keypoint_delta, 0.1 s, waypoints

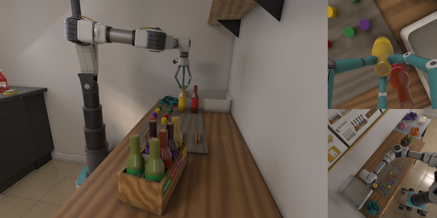R 137 233 1247, 0 100 0, 93 0 36, 21, tips 0 -15 199, 15 9 199, -15 10 199. Base. Camera 427, 0 30 95, 100 -1 0

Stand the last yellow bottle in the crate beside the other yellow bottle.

R500480495514500505486500495t500519493i474485488m525485488 B500499500
